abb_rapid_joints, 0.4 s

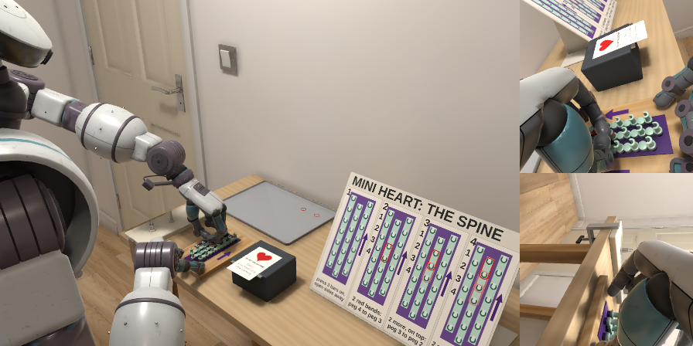R joints 25 14 -50 127 13 -53 -62, 462 191 29, 76 20 -62, -21 98 7, 43, tips 13 15 151, 21 103 153, 8 55 93. L joints 95 72 -99 121 80 -31 -9, 550 222 42, -2 -7 -100, -55 83 -5, 0, tips 23 -51 132, 29 -64 135, 9 -56 79. Torso joints 476. Camera 20 -893 832, 48 76 -44, 83 -55 -5
T_ROB_R: MoveAbsJ [25.3,14.4,-50.5,126.8,12.7,-53.4,-62.4], vmax, fine, tool0;
T_ROB_R: g_MoveTo 43.0;
T_ROB_R: Set_thumb [12.9,15.4,151.4];
T_ROB_R: Set_index [21.1,103.0,153.5];
T_ROB_R: Set_middle [8.3,54.5,93.2];
T_ROB_L: MoveAbsJ [94.5,71.7,-99.0,120.6,79.8,-30.7,-8.9], vmax, fine, tool0;
T_ROB_L: g_MoveTo 0.0;
T_ROB_L: Set_thumb [23.2,-51.2,132.5];
T_ROB_L: Set_index [28.5,-64.2,135.2];
T_ROB_L: Set_middle [8.7,-56.0,78.6];
Set_torso [475.8];

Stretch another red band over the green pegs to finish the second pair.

T_ROB_R: MoveAbsJ [25.6,14.3,-50.6,125.4,13.1,-54.0,-62.4], vmax, fine, tool0;
T_ROB_R: g_MoveTo 40.9;
T_ROB_R: Set_thumb [24.9,16.4,152.4];
T_ROB_R: Set_index [25.4,99.0,154.1];
T_ROB_R: Set_middle [8.7,54.5,93.2];
T_ROB_L: MoveAbsJ [89.4,73.6,-94.9,124.9,53.9,-32.7,25.7], vmax, fine, tool0;
T_ROB_L: g_MoveTo 0.3;
T_ROB_L: Set_thumb [27.0,-67.1,123.5];
T_ROB_L: Set_index [31.1,-48.2,124.3];
T_ROB_L: Set_middle [8.7,-56.0,78.5];
